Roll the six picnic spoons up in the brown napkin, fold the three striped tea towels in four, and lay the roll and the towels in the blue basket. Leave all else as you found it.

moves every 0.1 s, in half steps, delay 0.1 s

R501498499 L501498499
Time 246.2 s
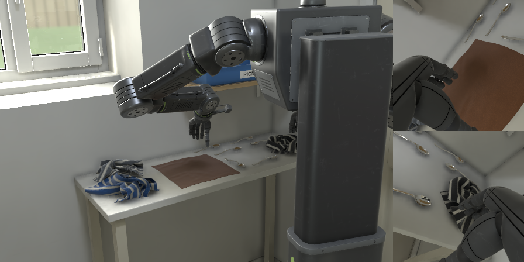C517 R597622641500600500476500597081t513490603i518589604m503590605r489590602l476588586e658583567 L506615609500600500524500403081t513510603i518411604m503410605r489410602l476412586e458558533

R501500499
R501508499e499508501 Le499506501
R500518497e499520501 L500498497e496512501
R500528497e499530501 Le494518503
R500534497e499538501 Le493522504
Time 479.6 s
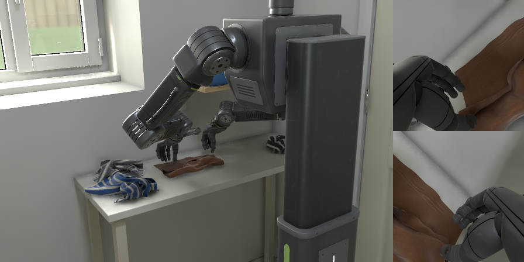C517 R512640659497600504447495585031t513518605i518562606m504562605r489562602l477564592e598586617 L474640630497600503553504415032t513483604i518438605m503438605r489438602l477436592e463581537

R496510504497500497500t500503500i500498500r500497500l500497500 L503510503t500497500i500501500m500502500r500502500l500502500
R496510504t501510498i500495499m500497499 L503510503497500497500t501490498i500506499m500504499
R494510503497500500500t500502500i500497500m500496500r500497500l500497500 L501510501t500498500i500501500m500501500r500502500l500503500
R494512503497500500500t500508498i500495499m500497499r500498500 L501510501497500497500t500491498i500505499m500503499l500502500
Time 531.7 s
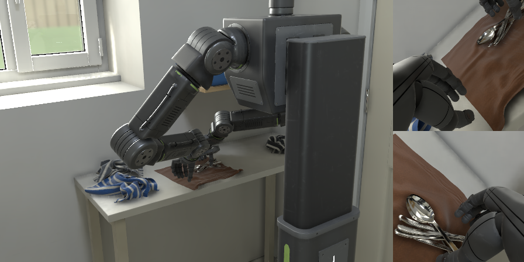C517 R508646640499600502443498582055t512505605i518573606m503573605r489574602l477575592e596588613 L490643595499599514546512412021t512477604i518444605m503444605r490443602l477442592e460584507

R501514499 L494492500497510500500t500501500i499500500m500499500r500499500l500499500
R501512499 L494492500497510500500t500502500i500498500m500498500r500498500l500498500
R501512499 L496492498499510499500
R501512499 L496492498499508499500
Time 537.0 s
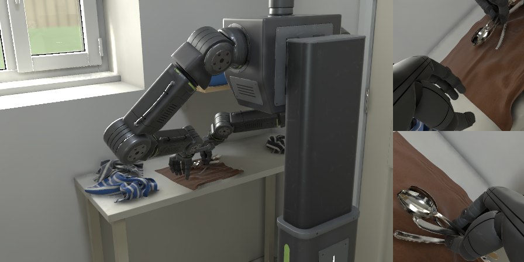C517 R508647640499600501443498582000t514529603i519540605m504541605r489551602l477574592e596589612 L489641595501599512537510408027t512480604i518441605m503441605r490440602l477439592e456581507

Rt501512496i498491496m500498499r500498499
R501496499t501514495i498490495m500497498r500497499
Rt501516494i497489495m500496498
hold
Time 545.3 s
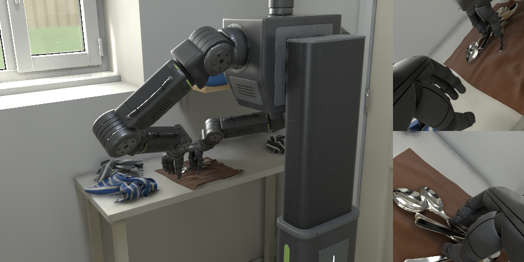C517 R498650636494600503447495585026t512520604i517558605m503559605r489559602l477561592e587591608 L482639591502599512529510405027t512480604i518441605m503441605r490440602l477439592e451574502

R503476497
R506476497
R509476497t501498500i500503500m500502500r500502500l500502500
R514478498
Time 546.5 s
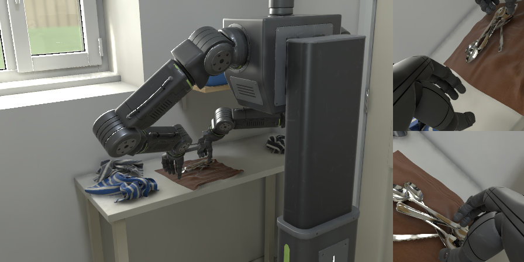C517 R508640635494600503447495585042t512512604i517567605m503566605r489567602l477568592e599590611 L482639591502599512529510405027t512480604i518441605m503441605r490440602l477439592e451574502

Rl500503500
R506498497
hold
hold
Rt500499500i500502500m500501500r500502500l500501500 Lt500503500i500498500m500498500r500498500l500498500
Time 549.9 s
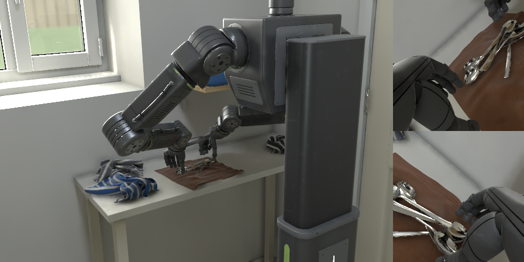C517 R510640639488599497442495581061t512503604i518576605m503576605r489577602l477578591e604588614 L484640608509599512534508406048t513491604i518431605m503430605r489430602l476428592e454578515

R501498501499498501500 L503498511
R501498501497498503500i500501500m500501500 L503500511500498497500t500502500
R500498503 L504500513l500499500
R500500503 L504500513
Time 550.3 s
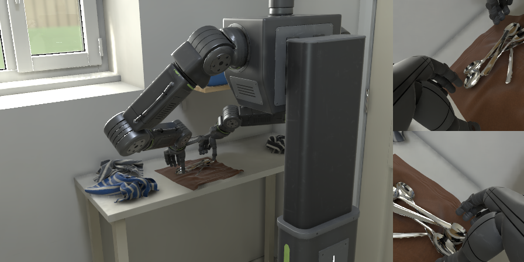C517 R510640639487599496441495581064t512501604i518578605m503578605r489577602l477579590e605587614 L484640610510599513535508407053t513493604i518428605m503428605r489427602l477426592e455579517

R500500503499498501500t500499500i500501500m500501500r500502500l500501500 L502500514t500501500i499499500m500499500r500499500l500498500
R500500503 L501500513500500497500t500502500i499498500m500498500r500498500l500499500
R500500503500498503500 L503500511l500499500
R500500503 L503498511500498497500i500499500
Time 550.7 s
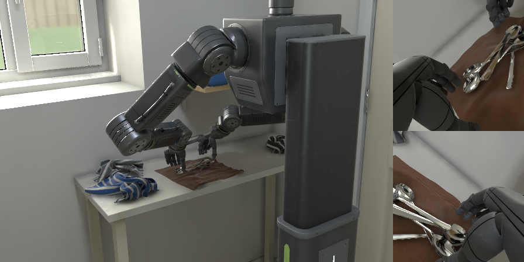C517 R510640640486599495441496580065t512500604i518578605m503578605r489579602l477579590e605587615 L484640613511599512535508407054t513494604i517427605m503427605r489426602l477424591e456579519

R501500501500498503500 L504498513t500501500
R501500501499498501500 L502498514
R501500501t500498500i500502500m500501500r500501500l500502499 L502500514501498499500t500503500i500497500m500497500r500498500l500498499
R500500503499498501500 L502500514
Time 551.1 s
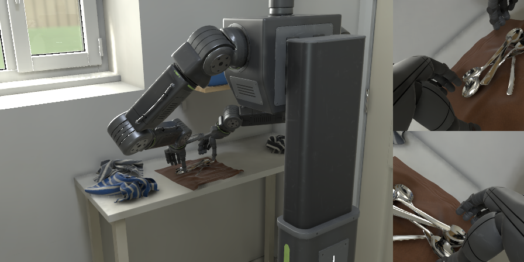C517 R509640641485599495440495580066t512500604i518578605m503578605r489579602l477579590e605587615 L485640615512598512536507407057t513495604i517426605m503426605r489425602l477424591e456580521

Ri500501500m500501500 L503500511500498497500l500498499
R500498503499498501500l499502499 L503500511
R500498503 L503500511
R500500503497500503500 L502500514501500499500
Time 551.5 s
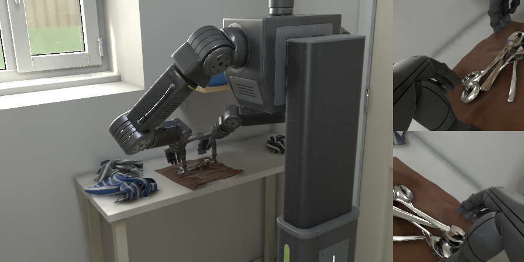C517 R509640641484599494439495579069t512498604i518580605m503579605r489580602l478579590e605586615 L485640617513598513537507407062t512498604i517423605m503423605r489424602l478425592e457580523

R500500503498500504500t500499500i500501500m500502500r501502500l499503499 L502500514t500502500i500498500m500498500r500497500l499495498
R500500503 L502498514500498497500
R500500503500498503500 L503498511
Rl500502499 L503498511
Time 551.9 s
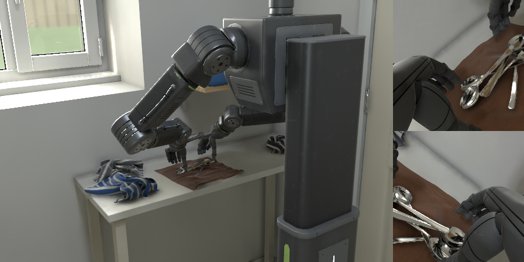C517 R509641642483598493439495579071t512497604i518580605m503581605r490581602l477580590e605586616 L485641620514598513537507408065t512499604i517422605m503422605r489421603l477424591e458581525

R501500501499498501500 L503500511501500499500e501496516
R501498501499498501500i500501500 L504500513t500501500i500499500m500499500l499496499
R500498503499498501500t501499500m500501500r500501500l500502499 L501500513500498497500t500503500i500498500m500497500r500498500l499495498
R500500503499498501500i500501500 L501500513i500498500
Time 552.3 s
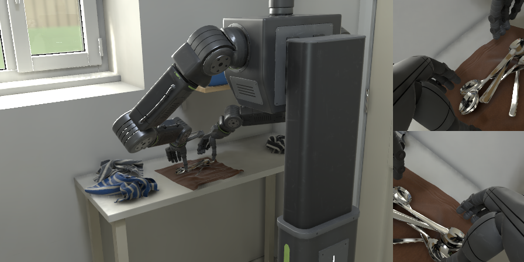C517 R509641642482598492438495578071t512497604i518581605m503581605r490582602l477581589e605586616 L485641622515598513538506408066t512500604i517421605m503421605r489421602l477423591e458580527

R500500503 L501500513500498497500
R500500503499498501500 L504500513
L504500513
R501500501500498503500t500499500i500501500m500501500r500501500l499502499 L503498511501500499500t500502500i500497500m501498500r500497500l500498499
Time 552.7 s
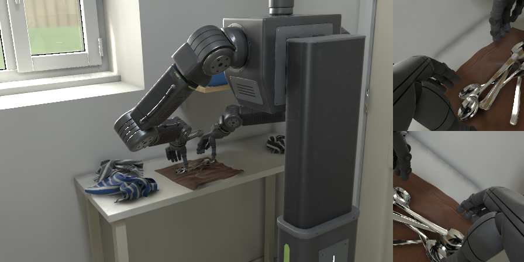C517 R508641643481598491437495578073t513496604i518582605m503582605r490583602l477582589e605586616 L485641625517598513539506408071t512503604i518419605m503419605r489419603l476419589e459580530

R501500501500498503500 L503500511
R500502503 L503500511500498497500
R500502503499498501500 L503502511
R500500503497498503500l500502499 L501500513500498497500
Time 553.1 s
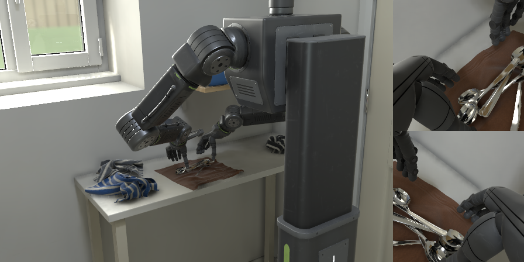C517 R508641644480598490437495577075t513495604i518583605m503583605r490583602l477582589e605585617 L486641627518597514539506408075t512505604i518416605m504417605r489416603l476417588e460581531

R500500503i500501500m500501500r500501500 L501502513
R501504501 L503502511
R501508501 L503506509
R500510500 L501508507501498499500
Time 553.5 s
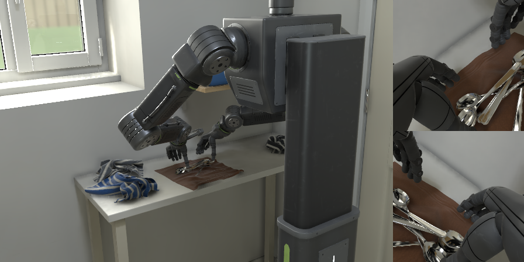C517 R508642644479597489436495577076t513495604i518584605m503583605r490584602l477583589e605585617 L486642630519597514540505409075t512505604i518416605m504417605r489416603l476417588e461581533

R500510500 L501510504
R500512497 L501512501
R501512499 L500514500500500500500
R501514499 L501514499
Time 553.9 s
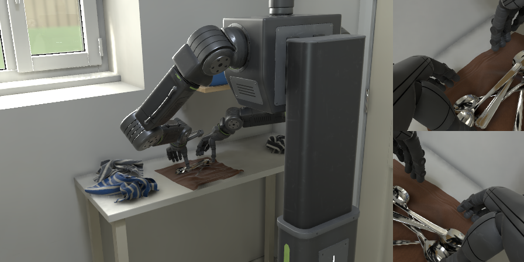C517 R508644645479597489436495577076t513495604i518584605m503584605r490584602l477583589e605585617 L486644631519597514541505409075t512505604i518416605m504417605r489416603l476417588e462582534

R501512499 L501512499
R500512497 L501512499
R500512497 L501512499
R501514499 L501514499
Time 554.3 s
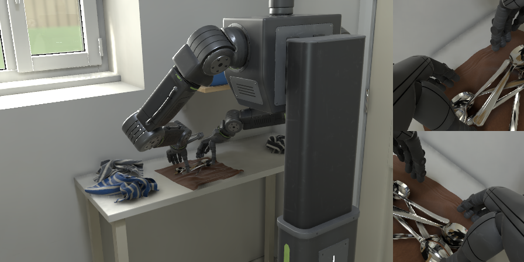C517 R508646645479597489436495577076t513495604i518584605m503584605r490584602l477583589e604586616 L486646631519597514541505409075t512505604i518416605m504417605r489416603l476417588e463582535

R501514499 L500514497
R501514499 L500514497
R501512499 L501512499
R501510499 L501510499
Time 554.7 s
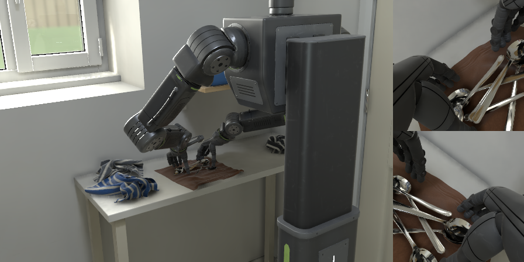C517 R508649645479597488436495577076t513495604i518584605m503584605r490584602l477583589e603587615 L486649631520597514541505409075t512505604i518416605m504417605r489416603l476417588e465583535

L501506499
hold
hold
hold
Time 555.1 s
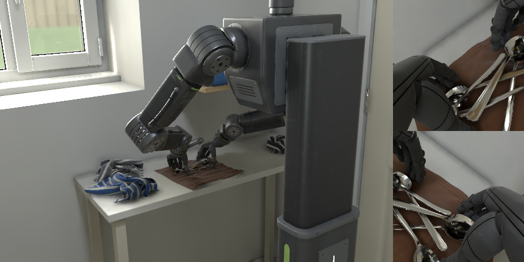C517 R508650645479597488436495577076t513495604i518584605m503584605r490584602l477583589e603587615 L486650631519597514541505409075t512505604i518416605m504417605r489416603l476417588e465584535

hold
hold
hold
R500500497t499502501i500499500m500499500r500499500l499500500 Lt500499500i500501500m500501500l500498499
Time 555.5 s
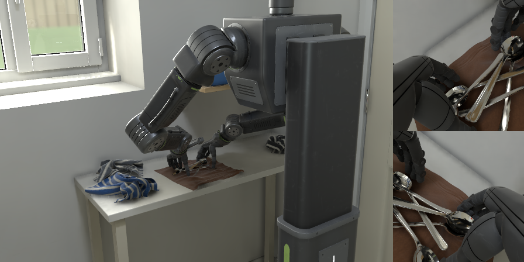C517 R508650645479597488436496577076t513495604i518584605m503584605r490584602l477583589e603587615 L486650631519597514541505409075t512505604i518416605m504417605r489416603l476417588e465584535

Rt500505501i500498500r500496500l500498501 Lt500496501i500502500r500503500l501502501
Rt500510501i500496501m500497500 Lt500491501i500504501m500502500
R502500496t500512501i500495501r500496500l500498501 Lt500496500i500504500m500504500r500503500l500501501
Rt500514500i500493501m500496500 L502498496t500498500i500501500m500501500r500505500l500504502
Rt500508500i500496500r500496500l500497501 Lt500495500i500504500m500502500r500505500l500505502
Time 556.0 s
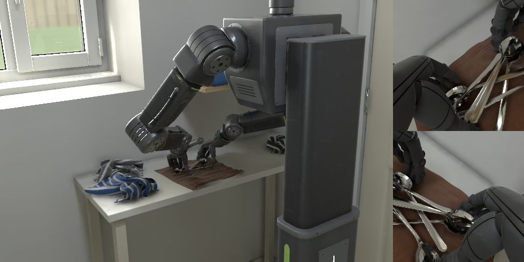C517 R508650644479597488436496577066t513502605i518580606m503581605r490580602l477581590e603587615 L486650631519597514541505409066t512498605i518420606m504419605r489419603l477418589e465584535

Rt500510499i500495500m500496500 Lt500499500i500502500m500504500r500503500l500503501
R502502496t500506499i500496499m500496500r500496500l500497501 L503500497i500501500m500501500r500503500l500503501
R502502496499498501500t500509499i500493500m500494500 Lt500495500i500502500m500502500r500503500l500502501
Rt500501500i500498500m500497500r500495500l500495501 Lt500498500i500503500m500504500r500503500l500503501
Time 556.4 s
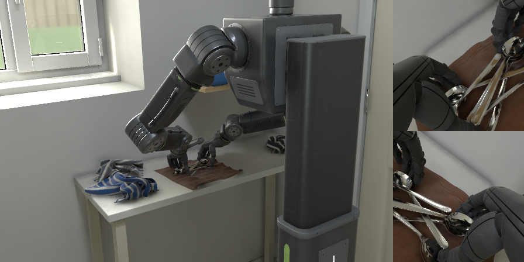C517 R508650644479597488436496577051t513512605i518574606m503577605r490576602l477577591e603587614 L486650631519597514541505409061t512497605i517423606m504422605r489424602l477423591e465584535

Rt500491500m500497500r500498500l500498501 L503498497499500499500r500502500
Rt500490500i500500499m500497500r500497500l500497500 Lt500499500i500503500m500505500r500503500l500503500
R502500496t500491499l500499500 L502498496i500503500m500504500l500502500
Rt499497500i500500499r500497500l500498500 Lm500505500r500504500l500503500
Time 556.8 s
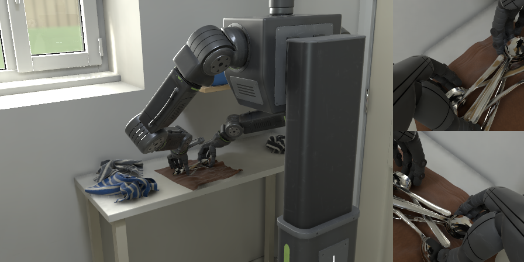C517 R508650644479597487435496576050t513510605i518571606m503573605r490572602l477574592e603587615 L487650630520597514541504409055t512494605i517426606m504426605r489427602l477426592e465584535

Rt499501500i500499500l500498500 Lt500498500i500503500
R503500497t500507500i500497500m500499500r500496500l500496500 Li500503500m500504500r500504500l500503500
R503500497t500512499i500494500m500497500 Li500503500
Rr500496500l499497500 L502500496t500498500i500503500m499504500r500504500l500503500
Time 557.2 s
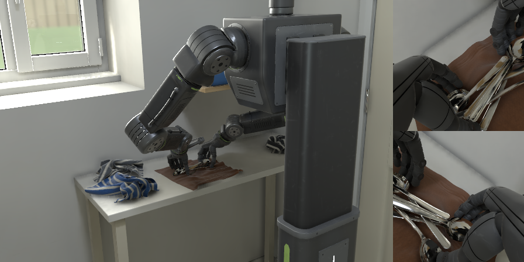C517 R508650644479597487435496576050t513508604i518570605m503571605r490569602l477570592e603587615 L487650630520597513541504409049t512492605i517430606m504431605r489431602l477430592e465584535

R500500497t500505500i500498500 Lt500497500i500504500
R502500496 Li500505500m500504500r500504500l500504500
Rl500499500 L503498497t500497500i500505500
R502500496 Lt501497500i500505500m500504500r500503500l500504500
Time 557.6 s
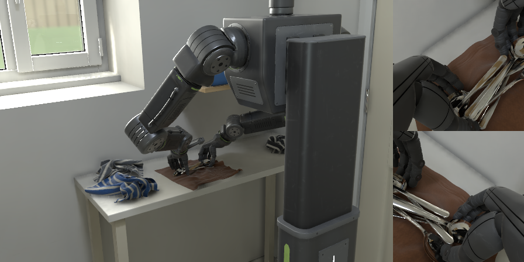C517 R509650643479597487435496576037t513517604i518566605m503569605r490566602l477567592e604587614 L487650630520597513541504409043t512490605i517434606m503435606r489435603l477433592e465584534

Rt500501500i500499500 Lt501496500
R502500496t500503500i500498500 Lt501495500
Rt500499500i499500500 L502500496499502499500t500495500
Ri500501500 Lt500495499i500505499m500503499r500506500l500505500
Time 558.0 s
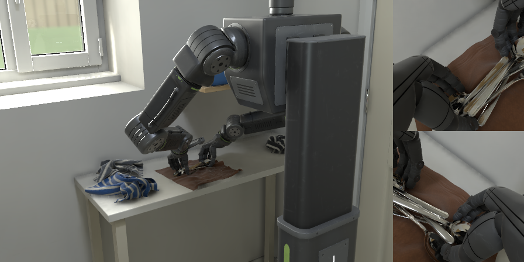C517 R509650643479597487435496576036t513518604i518565605m503569605r490566602l477567592e604587614 L487650630520597513541504409035t512486605i517439606m503439606r489438603l477437592e465584534

L500498497t500494499i500506499m500504499r500509500l500509500
Rt500499500 Lt500496499r500509500
Lt500501500i500496500m500498500r500496499l500495500
hold
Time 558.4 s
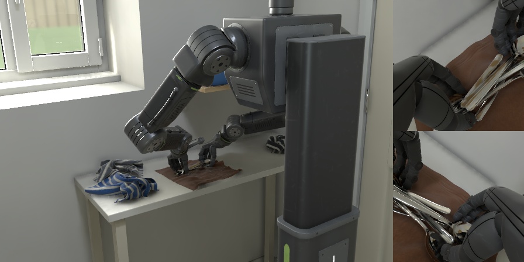C517 R509650643479597487435496576037t513518604i518566605m503569605r490566602l477567592e604587614 L487650629521597513540503408025t512481604i517444605m503442605r489445603l477444592e465584534

hold
Lr500497500
hold
hold
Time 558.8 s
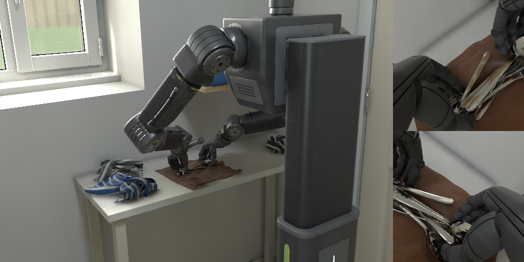C517 R509650643479597487435496576037t513518604i518566605m503569605r490566602l477567592e604587614 L487650629521597513540503408031t512483604i517439605m503439605r489439602l477437592e465584534

hold
hold
hold
hold
